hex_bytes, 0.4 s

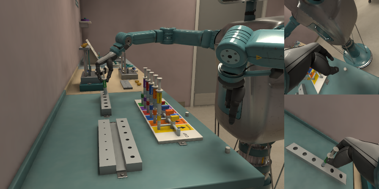R -179 217 1065, 4 97 -24, -98 0 -19, 1, tips 16 36 124, 15 61 125, 7 44 66. L 248 223 588, 0 100 0, -32 0 -95, 16, tips 15 -25 125, 16 -69 125, 6 -43 74. Base. Camera 335, 0 26 96, 100 0 0

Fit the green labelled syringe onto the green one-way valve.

A344A66B97CF8217F4FFF80080080080080080080180E7DB800800800800800800D58800800800800800800800800800800800800
